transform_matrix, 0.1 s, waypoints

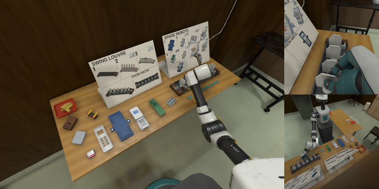R 657 -511 100, 56 -8 -83, -8 -100 4, 0, tips 16 39 124, 16 52 126, 7 45 63, -10 42 57, -22 41 51. Base. Camera 208 159 768, 53 -29 -79, -46 -89 1
matrix: 0.826 -0.078 0.558 0.657 -0.040 -0.996 -0.080 -0.511 0.562 0.044 -0.826 0.100; gripper: 0.000; thumb: 0.016 0.039 0.124; index: 0.016 0.052 0.126; middle: 0.007 0.045 0.063; ring: -0.010 0.042 0.057; little: -0.022 0.041 0.051
base: 0.000 0.000 0.000

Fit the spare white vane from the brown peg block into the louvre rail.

matrix: 0.831 -0.047 0.554 0.657 -0.009 -0.997 -0.072 -0.511 0.556 0.055 -0.829 0.096; thumb: 0.017 0.048 0.121; index: 0.018 0.044 0.123; ring: -0.011 0.042 0.057; little: -0.021 0.040 0.052
